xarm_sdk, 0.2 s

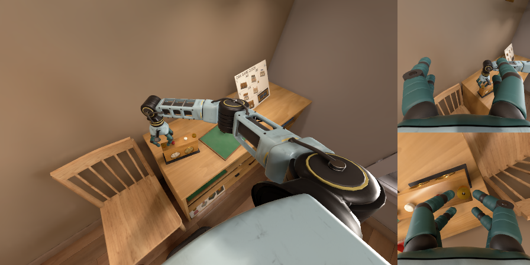R 566 -121 133, 0 0 -100, 44 90 0, 30, tips 19 -23 131, 19 23 132, -19 23 131, -19 -23 131. L 436 198 561, 79 -60 -14, -61 -79 -1, 112, tips 19 66 131, 19 -66 131, -19 -66 131, -19 66 131. Base. Head -33 48. Camera 119 -42 672, 55 -37 -75, -55 -83 0
right.set_servo_cartesian([565.7, -121.3, 132.5, 179.8, 0.2, 153.6])
right.set_gripper_position(232)
right.move_thumb(18.6, -23.4, 131.0)
right.move_index(18.6, 23.3, 131.6)
right.move_middle(-18.6, 23.3, 130.8)
right.move_ring(-18.6, -22.6, 131.3)
left.set_servo_cartesian([435.6, 197.8, 561.2, -177.4, -81.9, -40.1])
left.set_gripper_position(850)
left.move_thumb(18.6, 66.1, 131.0)
left.move_index(18.6, -66.1, 131.0)
left.move_middle(-18.6, -66.2, 131.0)
left.move_ring(-18.6, 66.2, 131.0)
base.move(0.0, 0.0, 0.0)
head.move(-33.4, 48.4)

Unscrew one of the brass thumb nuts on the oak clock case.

right.set_servo_cartesian([565.1, -121.4, 132.7, 179.7, 0.2, 153.7])
right.set_gripper_position(231)
right.move_thumb(18.6, -23.2, 130.9)
right.move_index(18.6, 23.1, 131.5)
right.move_middle(-18.6, 22.8, 130.8)
right.move_ring(-18.6, -22.5, 131.4)
base.move(-0.1, -0.1, 0.0)
